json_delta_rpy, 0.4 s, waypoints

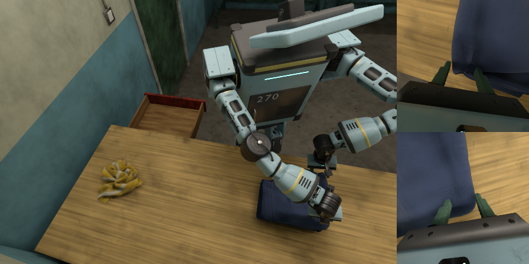R 531 76 875, 0 25 -97, 40 89 23, 56. L 346 156 872, 19 16 -97, -40 -89 -23, 56. Base. Camera 736 -381 1893, -60 1 -80, 15 98 -10

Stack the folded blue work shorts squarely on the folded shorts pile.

{"right": {"position": {"x": 2.2, "y": 5.7, "z": 14.4}, "rotation": {"roll": 0.8, "pitch": 0.0, "yaw": 0.0}}, "left": {"position": {"x": 2.0, "y": 5.3, "z": 14.8}, "rotation": {"roll": 1.0, "pitch": -0.2, "yaw": 0.0}}, "base": {"forward": -0.1, "left": 0.0, "turn_left": 0.0}}
